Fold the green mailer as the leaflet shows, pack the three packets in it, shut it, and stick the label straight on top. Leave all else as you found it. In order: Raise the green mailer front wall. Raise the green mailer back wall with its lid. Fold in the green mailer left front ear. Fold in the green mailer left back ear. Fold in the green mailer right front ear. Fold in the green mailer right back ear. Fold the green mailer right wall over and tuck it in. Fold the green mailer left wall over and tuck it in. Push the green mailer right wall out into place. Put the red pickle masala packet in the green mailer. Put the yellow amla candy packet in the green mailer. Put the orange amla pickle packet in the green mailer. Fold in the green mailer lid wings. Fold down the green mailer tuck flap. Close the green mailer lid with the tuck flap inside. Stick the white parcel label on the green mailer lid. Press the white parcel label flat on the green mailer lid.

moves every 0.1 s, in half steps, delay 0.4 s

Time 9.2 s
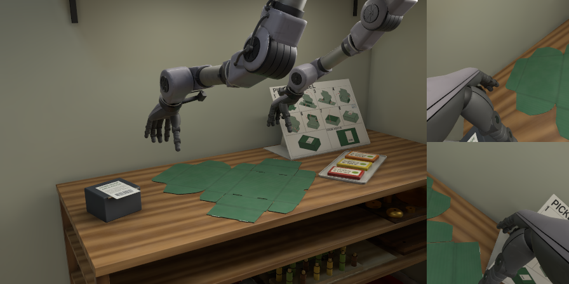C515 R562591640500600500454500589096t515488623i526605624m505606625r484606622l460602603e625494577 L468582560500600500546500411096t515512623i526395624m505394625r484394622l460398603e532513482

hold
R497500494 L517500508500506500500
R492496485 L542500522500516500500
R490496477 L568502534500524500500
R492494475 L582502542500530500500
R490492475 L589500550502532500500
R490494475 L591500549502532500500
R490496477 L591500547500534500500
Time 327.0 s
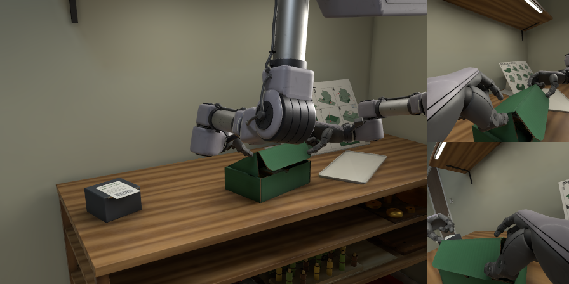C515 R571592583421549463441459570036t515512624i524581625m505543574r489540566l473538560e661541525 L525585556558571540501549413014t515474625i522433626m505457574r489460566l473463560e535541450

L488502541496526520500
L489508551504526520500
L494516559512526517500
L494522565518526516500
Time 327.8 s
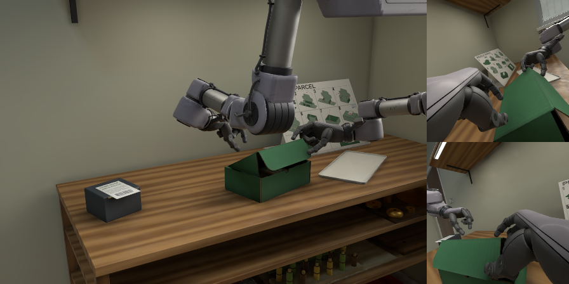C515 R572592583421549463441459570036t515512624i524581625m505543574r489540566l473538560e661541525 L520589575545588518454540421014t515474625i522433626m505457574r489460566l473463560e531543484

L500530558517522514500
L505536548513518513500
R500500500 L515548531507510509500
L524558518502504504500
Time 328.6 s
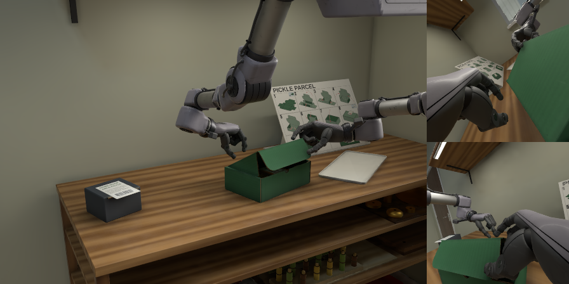C515 R572592583421549463441459570036t515512624i524581625m505543574r489540566l473538560e661541525 L522605597534591525427542447014t515474625i522433626m505457574r489460566l473463560e523531517

Rt500501500 L509508489
L502502496
hold
hold
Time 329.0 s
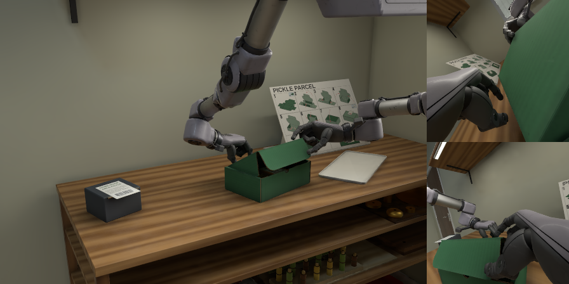C515 R571592583421549463441459570036t515512624i524581625m505543574r489540566l473538560e661541525 L526612597534591525427542447014t515474625i522433626m505457574r489460566l473463560e521528522

Rt500499500
hold
Rt500501500i500498500 L502500502
Rt500503500i500497500 L515500513
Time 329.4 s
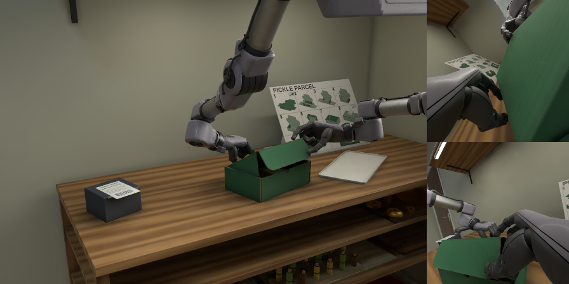C515 R571592583421549463441459570036t515512624i524581625m505543574r489540566l473538560e661541525 L526613597534591525427542446014t515474625i522433626m505457574r489460566l473463560e522528521

Rt500509499i499491499m500500498r500500498l500500498 L528500523
Rt501515498i499486498m500500497r500500497 L531498527
Rt500499500i500501500m500500501r500500501l500500501 L528498523
Ri500505501m500500502r500500502l500500501 L524500516
R500502500500500502500t499490501i501508501l500500501 L519500510
R498508502507498507500t499496500i500503500 L511500505
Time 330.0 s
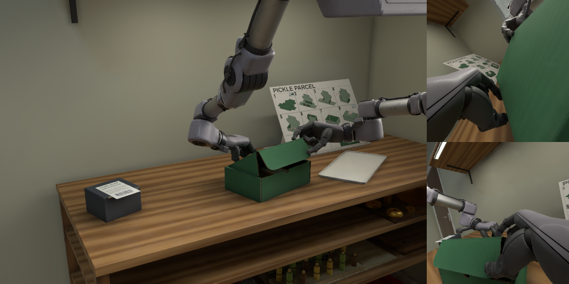C515 R571592583421549463441459570029t515516624i523577625m505544573r489540565l473538559e661541525 L530613600534591525427542446014t515474625i522433626m505457574r489460566l473463560e523525526

R494512505511498513500
R494512505511498513500i500499500
R494512505509500509500t499501500
R493512509507500505500
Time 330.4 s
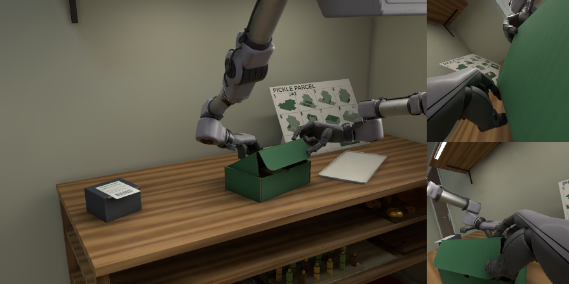C515 R571593583421548463442458570034t515513624i523580626m505544574r489540566l473538559e661541527 L535612603534591525427542446014t515474625i522433626m505457574r489460566l473463560e523523529

R489510511505500506500
Ri500499500
hold
R500502500
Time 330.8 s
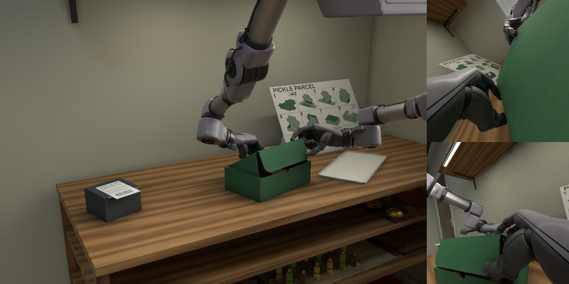C515 R570595584417544466445448566034t516513624i524580626m505544574r489540566l473538559e658542531 L535612603534591525427542446014t515474625i522433626m505457574r489460566l473463560e523523529

hold
Rt498501500
hold
Rt499505500i500495500
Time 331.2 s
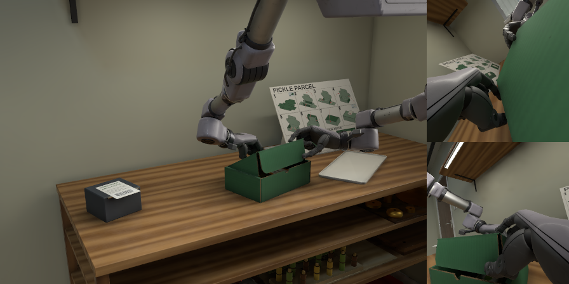C515 R569596586416543466446446565034t515513624i523580626m505544574r489540566l473538559e656543533 L535612603534591525427542446014t515474625i522433626m505457574r489460566l473463560e523523529

R500506498498500496500t501517498i499483497m500500497r500500497l500500498
R500512498493500493500t502528494i498473493
R500514498489500489500t502526494i498474493m500500497r500500497l500500497
R502512500487500487500t501516496i499482495m500500497r500500497
R504510500489500487500t500506499i499490498m500500497r500500497l500500498
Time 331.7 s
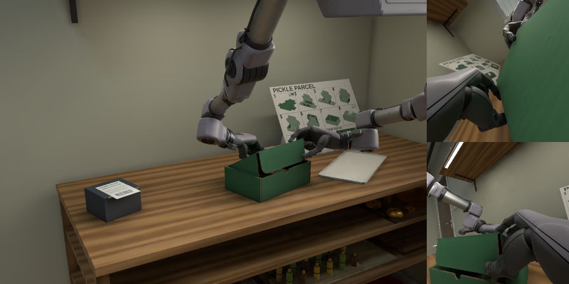C515 R569596586416543466446447565032t515514624i523579626m505544574r489540566l473538559e656543533 L535612603534591525427542446014t515474625i522433626m505457574r489460566l473463560e523523529

R504510500491502491500t501500501i500496500m500500497r500500497l500500498
R502506500495502494500t501498501i500499501m500500497r500500497l500500498
Rt502498501i500501501m500500497l500501498
Rt501499500i500501500r500501498
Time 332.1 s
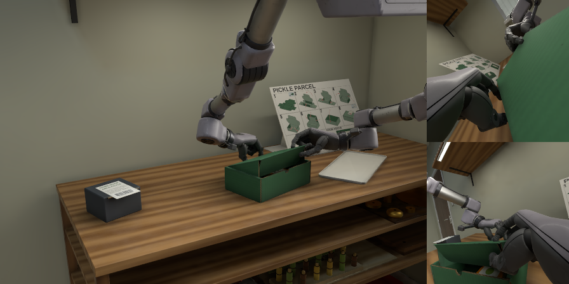C515 R569599585420547462442456569010t515530622i522566624m505544570r489540562l473538556e656543531 L535612603534591525427542446014t515474625i522433626m505457574r489460566l473463560e523523529

Rt501500500i500502500r500502500
Rt500500499i500502500m500500502r500501502l500500501
R498500502m500500503r500500503l500500502
Rt499500500i500502500m500500504r500499503l500500503
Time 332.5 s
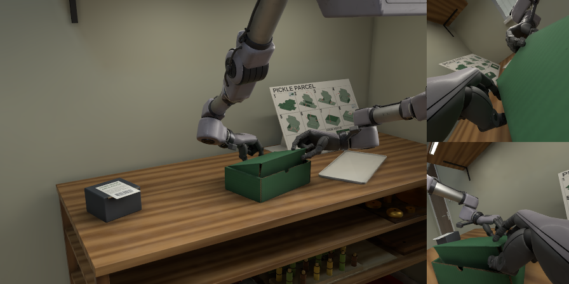C515 R569600585421548462441460570017t515524624i522567625m505544566r489540559l473538554e656543530 L535612603534591525427542446014t515474625i522433626m505457574r489460566l473463560e523523529

Rm500500503r500499503
Rt500501500m500500503l500499502
Rt499500500i500502500m500500504r500499504l500499503 Li500499500
Rt500496500i501505500m500500504
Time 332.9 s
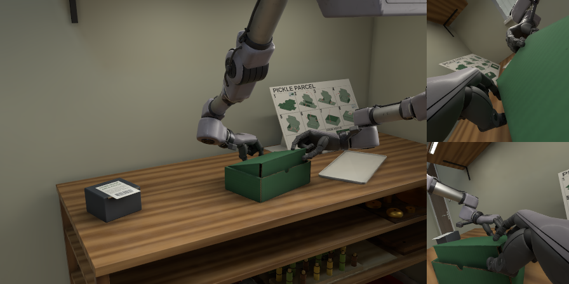C515 R569600585422549462441461571021t516521624i523570625m505544568r488541561l473538555e656543530 L535612603534591525427542446014t515474625i522433626m505457574r489460566l473463560e523523529

Rt499496500l500500502
Rm500500501
Rt499499500
Rt499499500i500502500
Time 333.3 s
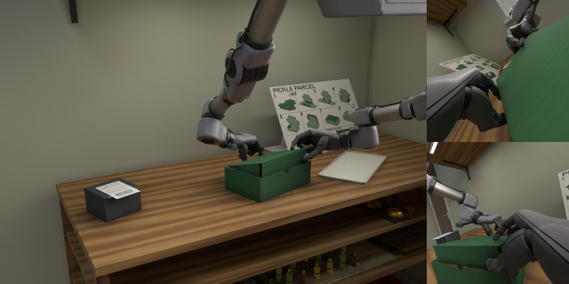C515 R569600585421549462441461571024t515519624i523572625m505543573r489540565l473538558e656543530 L535612603534591525427542446014t515474625i522433626m505457574r489460566l473463560e523523529

R504500498493498495500t499497500i500504501
R510500495489498487500
R515500491484498481500t500499500
R517502488480500478500
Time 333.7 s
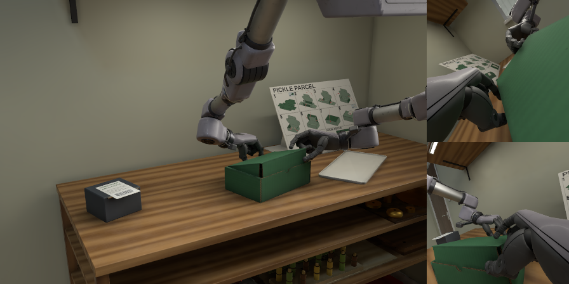C515 R569600585421549462441460571031t515514624i523576625m505543574r489540566l473538559e656543531 L535612603534591525427542446014t515474625i522433626m505457574r489460566l473463560e523523529

R513506491478500476500
R511510493476500476500
R509512493478500480500i500496499
R507514493482500484500t500501500
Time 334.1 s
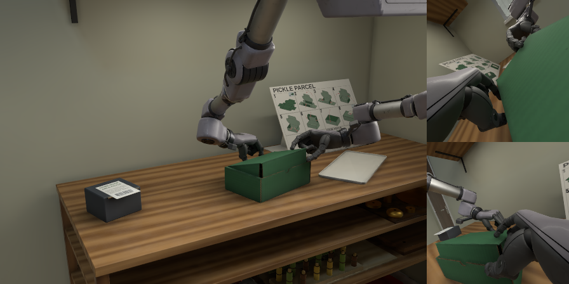C515 R572600584428553455436476573035t515512624i524581626m505543574r489540566l473538559e657542527 L535612603534591525427542446014t515474625i522433626m505457574r489460566l473463560e523523529

R504516496487500487500i499495499
R502518498491498491500 L500500500
R502518498493498495500i499495500
R502516498
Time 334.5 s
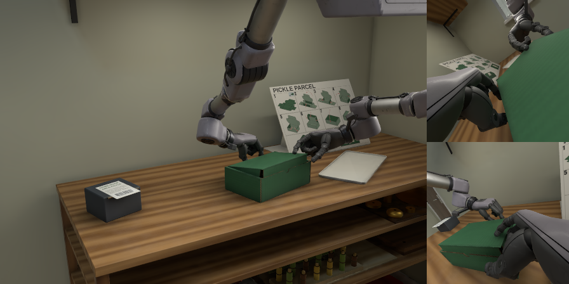C515 R574602582436556446434498576035t515513624i524582625m505543574r489540566l473538559e655543525 L535612603534591525427542446014t515474625i522433626m505457574r489460566l473463560e523523529

R502510498
R500504498500500498500
hold
hold
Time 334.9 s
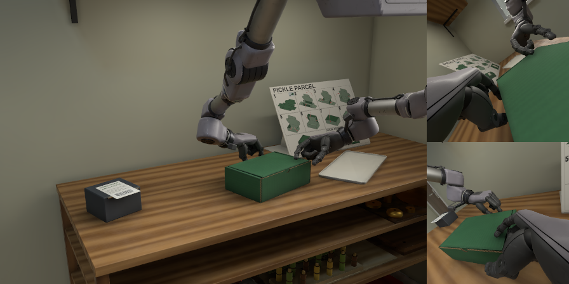C515 R575606582439555443434505575033t515513624i523579625m505543574r489540566l473538559e653543526 L535612603534591525427542446014t515474625i522432626m505457574r489460566l473463560e523522530

Ri500499500
hold
hold
Ri500500501
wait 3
R500482498i500501499 L494482503
R502462500 L488462503
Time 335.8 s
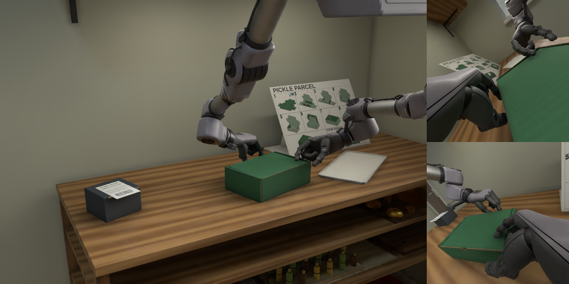C515 R575606582440556443434505575032t515514624i523578626m505543574r489540566l473538559e653543526 L535612603534591525427542446014t515474625i522432626m505457574r489460566l473463560e523522530

R515450505 L488456497
R525446512i500501500 L483454496
R534442519504498502500 L479452490
R540444520508494501500 L476452478
R534458517518486502500 L471452467
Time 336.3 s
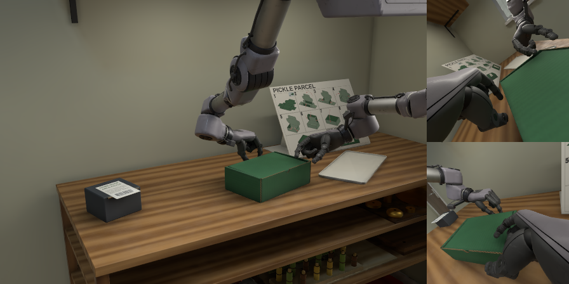C515 R575601581440556443434505575033t515514624i523579625m505543574r489540566l473538559e656542524 L533607603534591525427542446014t515474625i522432626m505457574r489460566l473463560e529530522

R523474514526480501500 L468450455502500498500
R517484510528478501500 L467454445504498496500
R517486510530478503500 L468460435505496493500
R519486512530478503500 L475472426509496489500
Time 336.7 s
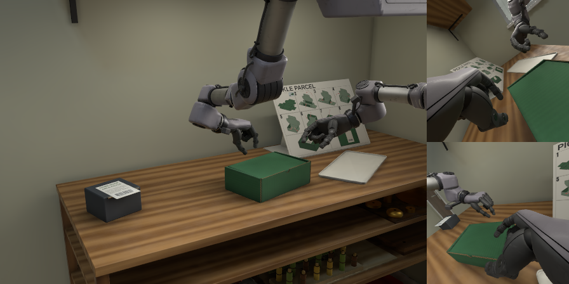C515 R583589585442559444432501573033t515514624i523579625m505543574r489540566l473538559e667539527 L528597600534591525427542446014t515474625i522432626m505457574r489460566l473463560e531535512

R519486512530478501500 L482484419513496485500
R519486510530478501500 L484490415514494483500
R519488510528478501500 L486492415516492480500
R521488512528478501500 L488496415516492480500
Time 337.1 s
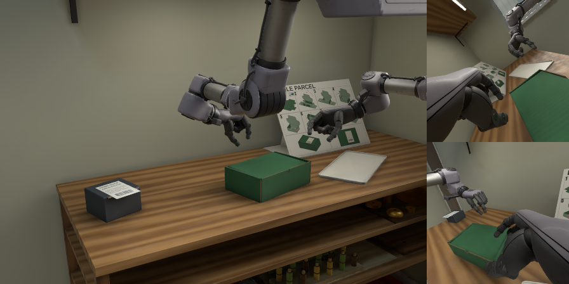C515 R588586588449570449421485559033t515514624i523579625m505543574r489540566l473538559e673537532 L522587588536589529429546446014t515474625i522432626m505457574r489460566l473463560e529541496

R519488512528480501500 L488496415516492480500
R519488512530480501500 L488496417516492482500
R519488510530478503500 L486498413516492482500
R521488510530478503500 L488498413516492480500
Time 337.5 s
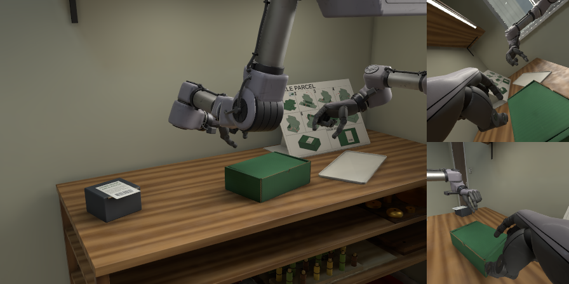C515 R592583591456580458413473541033t515514624i523579625m505543574r489540566l473538559e678535537 L519584570544580540438559449014t515474625i522432626m505457574r489460566l473463560e523542473

R521488512530478501500 L488498415516492480500
R521488512528478501500 L488498417516492482500
R519488512528478501500 L486498419514492483500
R519490510528480501500 L489498425515492485500
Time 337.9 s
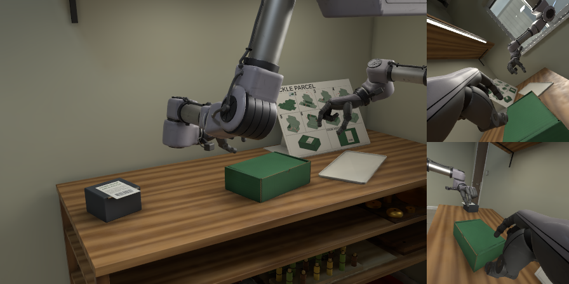C515 R597581594460587471409464519033t515514624i523579625m505543574r489540566l473538559e683531541 L517583552551569551449572454014t515474625i522432626m505457574r489460566l473463560e516537452

R517490508526482501500 L490498435513494487500
R515492507518486500500 L493498446511496487500
R509496505512492501500 L494498462507498491500
R504498504 L498500478504498496500
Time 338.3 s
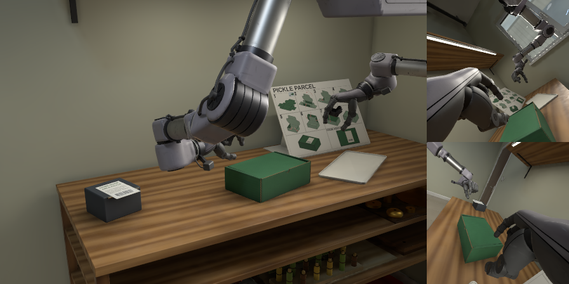C515 R601578597463591484408462496033t515514624i523579625m505543574r489540566l473538559e688528545 L515581535556556561461583460014t515474625i522432626m505457574r489460566l473463560e512531439

hold
hold
hold
hold
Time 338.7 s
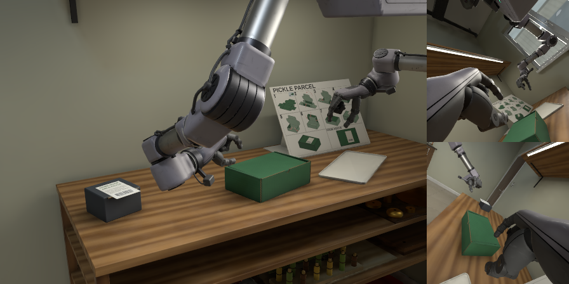C515 R604577599463593493409462483033t515514624i523579625m505543574r489540566l473538559e691525547 L514580524557547567469588465014t515474625i522432626m505457574r489460566l473463560e510528435

B502505501
B506514502
B510524503
B514534505
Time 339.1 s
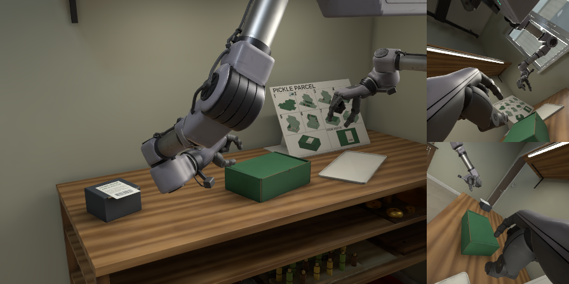C515 R604577599463593493409462483033t515514624i523579625m505543574r489540566l473538559e691525547 L514580524557547567469588465014t515474625i522432626m505457574r489460566l473463560e510528435

B518542506
B521549507
B523555508
B524558509
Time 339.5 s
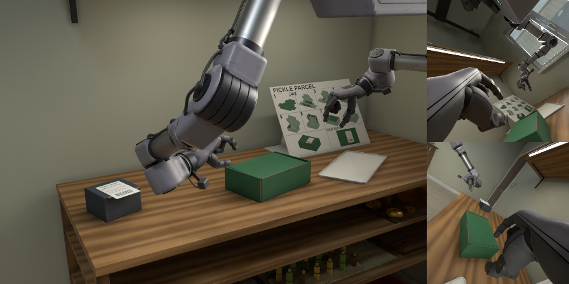C515 R595577598463593493409462482033t515514624i523579625m505543574r489540566l473538559e680525546 L507581522557547568469588465014t515474625i522432626m505457574r489460566l473463560e501528433

B526562509
B527563509
B526562509
L500500500 B524558509
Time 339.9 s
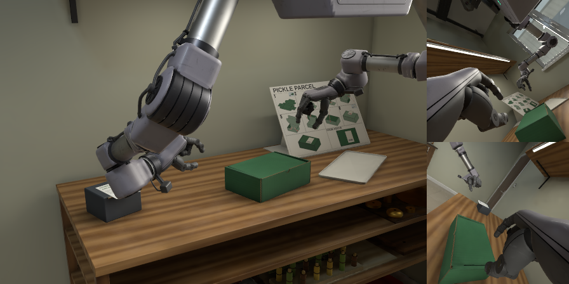C515 R570577595463593492410462480033t515514624i523579625m505543574r489540566l473538559e655525544 L483581517555547569470588464014t515474625i522432626m505457574r489460566l473463560e478528427

B522554508
B520549507
B519544506
B515535505
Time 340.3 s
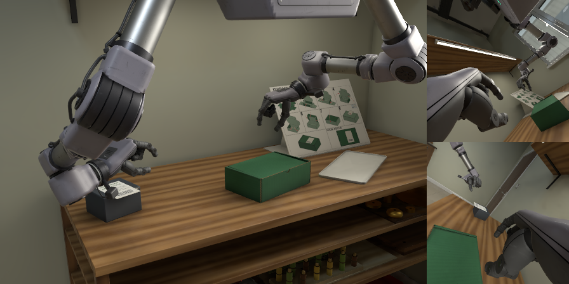C515 R537577590463593491410462478033t515514624i523579625m505543574r489540566l473538559e624525542 L452580510553547570471588463014t515474625i522432626m505457574r489460566l473463560e451528420

B511525504
B507516503
hold
hold
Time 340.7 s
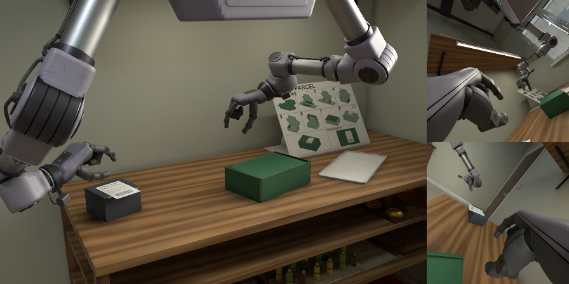C515 R513577585463592490411462476033t515514624i523579625m505543574r489540566l473538559e603525539 L430580503552547571472588462014t515474625i522432626m505457574r489460566l473463560e432528414

hold
hold
hold
hold
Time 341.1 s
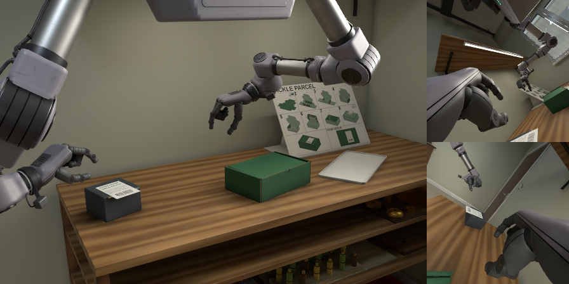C515 R506577584463593490411462475033t515514624i523579625m505543574r489540566l473538559e598525539 L423580501552547572472588462014t515474625i522432626m505457574r489460566l473463560e428528413

hold
Lt500501500i500499501m500500501
Lt500509501i501489502m500499511
Lt500522502i502479502m500486534
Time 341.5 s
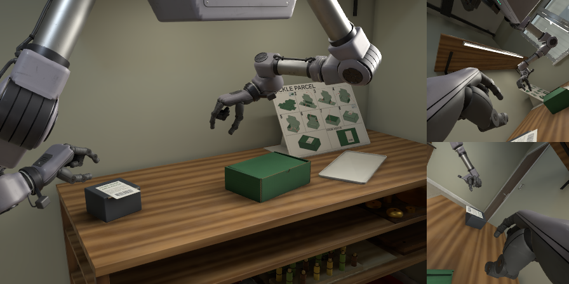C515 R507577584464593490411462475033t515514624i523579625m505543574r489540566l473538559e598525539 L424580502552547572472588462014t515474625i522432626m505457574r489460566l473463560e428528413

Lt500532500i503469499m500456547
Lt500529497i503473497m500443537
Lm500457515
Lm500475501
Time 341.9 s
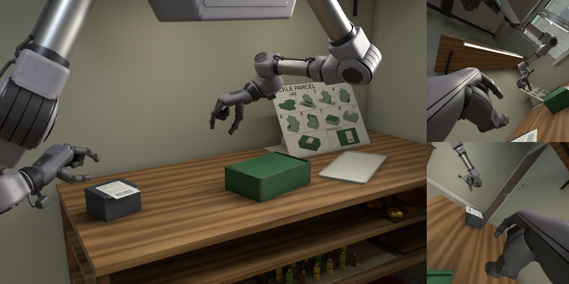C515 R507577584464593490411462475033t515514624i523579625m505543574r489540566l473538559e598525539 L424580502552547572472588462030t515483626i523421628m505455589r489460566l473463560e428528413

Lm500490499
hold
Rt505502501i500504500m500500501
Rt530517499i502520498m500499515r500500507l500500501
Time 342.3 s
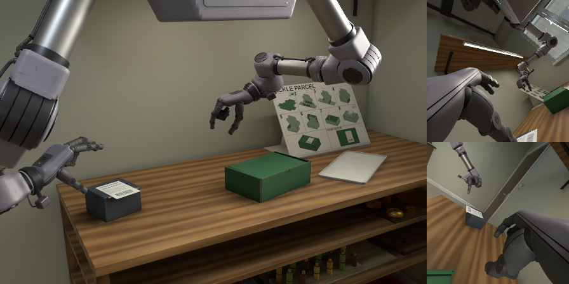C515 R507577584464593490411462475033t515514624i523579625m505543574r489540566l473538559e598525539 L424580502552547572472588462096t515511623i526395624m505399625r489460566l473463560e428528413

Rt550540486i504540491m500529545r500508533l501499513
Rt548560468i505548480m500582543r497549553l496522540
Rt518568456i504538478m500602513r492593532l487565537
Rt491552464i502520485m500576486r492591500l483581511
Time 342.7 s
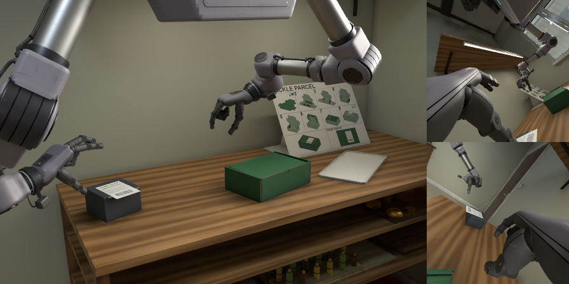C515 R507577584464593490411462475032t525517625i524586625m505542578r489539567l473538560e598525539 L424580502552547572472588462096t515512623i526394624m505394625r489460566l473463560e428528413

Rt484529480i501509492m500531482l488558489
Rt492508496i500500501m500506495
Rt498493506i497478517m500479512r500496503l499503497
Rt493479512i494445527m500432515r504455517l505480512
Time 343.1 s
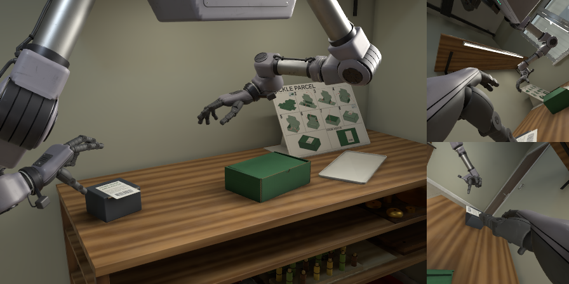C515 R507577584464593490411462475033t569592582i529637604m505641614r482624615l462595603e598525539 L424580502552547572472588462096t515512623i526394624m505394625r489460566l473463560e428528413

Rt481466511i492425520m500404482r508413499l512443509
Rt469457501i494435506m500424454r507414461l515425478
Rt471464494i497463498m500466453r504449451l511445458
Rt480477493l504479463
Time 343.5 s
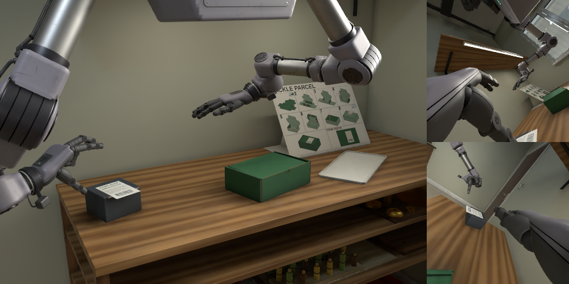C515 R507577584464593490411462475009t558593583i527615620m505619623r482626613l458612594e598525539 L424580502552547572472588462096t515512623i526394624m505394625r489460566l473463560e428528413

Rt490490494m500499494
Rt496498497i500496499m500500499r500500494l500500495
Rt499499498i500496499 L500506502t500497501i499508501m500504500
Rt499499499r500501496 L502516504t500494501i499511501m500507500
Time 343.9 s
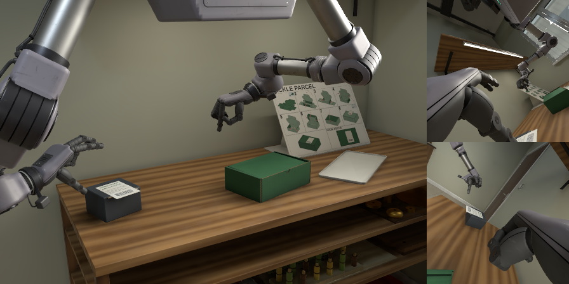C515 R507577584463593490411462475000t526547585i521552626m505544575r489539573l473537564e598525539 L424580502552547572472588462096t515512623i526394624m505394625r489460566l473463560e428528413

L504524504t500491501i499512501m500510500
L504528504t500489500i499511500m500511500
L502528504t500489500i499511500m500511500
L503526506t500489500i499511500m500511500
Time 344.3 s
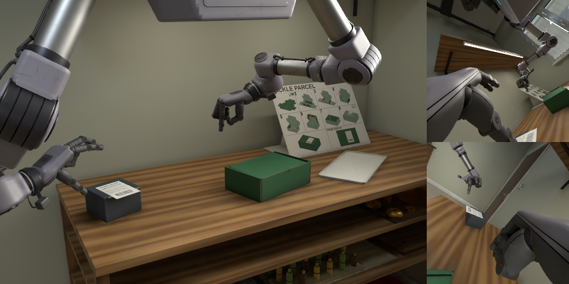C515 R507577584464593490411462475000t522545581i520547625m505544574r489540567l473537559e598525539 L424582502551547572472588462094t515509624i525402625m505398625r489460566l473463560e428529414

L505528506t500490500i499510500m500511500
L505528506t500489500i499510500m500511500
L505526506t500489500i499511500m500511500
L503526506t500489500i500505500m500511500
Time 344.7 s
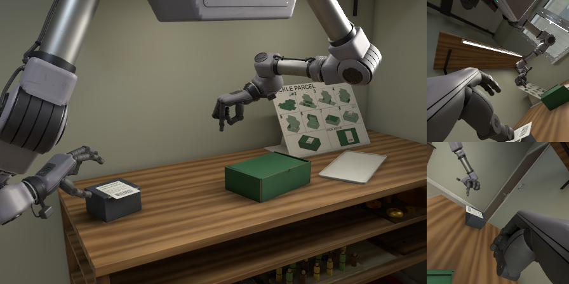C515 R507577584464593490411462475000t521544580i520547624m505544574r489540566l473537559e598525539 L425588503552547572472588462067t515496624i524416625m505412625r489460566l473463560e430532419

L505526506t500491500i500504500m500505500
L507524509t500497500m500504500
L507520509t500497500m500502500
L507518509i500502500r500500499
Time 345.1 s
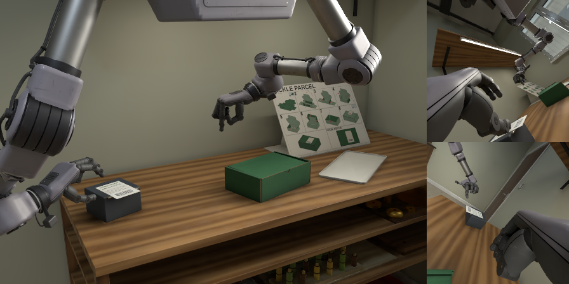C515 R507577584464593490411462475000t521544580i520547624m505544574r489540566l473537559e598525539 L426594504552547572472588462040t515482624i523428625m505426625r489460566l473463560e431535425

L507518509t501491498i500505499m500505499r500500497l500500498
L509518511t500499500i500501500m500501500r500501500l500499500
L509518513i500498500m500499500r500500501l500500501
L509518511l500500501
